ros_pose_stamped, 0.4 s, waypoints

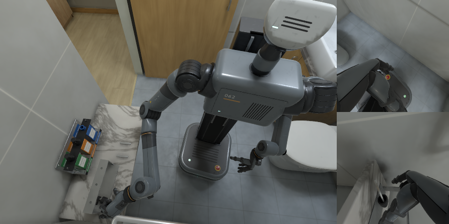R 580 -449 854, -2 -77 -63, 98 -15 16, 68, tips 17 -11 122, 29 103 125, 6 44 76, -13 40 67. L 195 139 662, 11 -76 -64, -26 -64 72, 96, tips 17 13 122, 29 -106 123, 6 -107 125, -18 -107 121. Base. Camera 510 -174 1700, -46 -15 -87, -28 96 -2
right_pose: {position: {x: 0.5796, y: -0.4490, z: 0.8544}, orientation: {x: 0.708, y: 0.562, z: -0.274, w: 0.329}}
right_gripper: {position: 0.0678}
right_thumb: {thumb_x: 0.0174, thumb_y: -0.0111, thumb_z: 0.1225}
right_index: {index_x: 0.0287, index_y: 0.1026, index_z: 0.1247}
right_middle: {middle_x: 0.0056, middle_y: 0.0439, middle_z: 0.0755}
right_ring: {ring_x: -0.0131, ring_y: 0.0402, ring_z: 0.0666}
left_pose: {position: {x: 0.1950, y: 0.1386, z: 0.6623}, orientation: {x: 0.899, y: -0.096, z: 0.104, w: 0.414}}
left_gripper: {position: 0.0960}
left_thumb: {thumb_x: 0.0169, thumb_y: 0.0126, thumb_z: 0.1220}
left_index: {index_x: 0.0291, index_y: -0.1060, index_z: 0.1235}
left_middle: {middle_x: 0.0056, middle_y: -0.1069, middle_z: 0.1246}
left_ring: {ring_x: -0.0180, ring_y: -0.1070, ring_z: 0.1210}
base: {forward: 0.0000, left: 0.0000, turn_left: 0.000}

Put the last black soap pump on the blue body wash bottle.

right_pose: {position: {x: 0.5777, y: -0.4495, z: 0.8524}, orientation: {x: 0.688, y: 0.587, z: -0.262, w: 0.335}}
right_gripper: {position: 0.0574}
right_thumb: {thumb_x: 0.0168, thumb_y: -0.0031, thumb_z: 0.1238}
right_index: {index_x: 0.0279, index_y: 0.0961, index_z: 0.1250}
right_middle: {middle_x: 0.0056, middle_y: 0.0438, middle_z: 0.0747}
right_ring: {ring_x: -0.0131, ring_y: 0.0402, ring_z: 0.0667}
left_pose: {position: {x: 0.1950, y: 0.1382, z: 0.6622}, orientation: {x: 0.900, y: -0.098, z: 0.107, w: 0.411}}
